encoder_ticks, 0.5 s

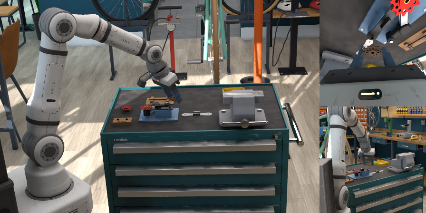R joints 7 11 112 2 33 -4, 596 -60 83, 43 -3 -90, 8 100 0, 46. Torso joints 454. Base. Camera -640 -1465 856, 58 71 -40, 75 -66 -6
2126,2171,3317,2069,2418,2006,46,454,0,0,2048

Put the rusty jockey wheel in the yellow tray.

2131,2327,3089,2071,2462,2000,37,454,0,0,2048
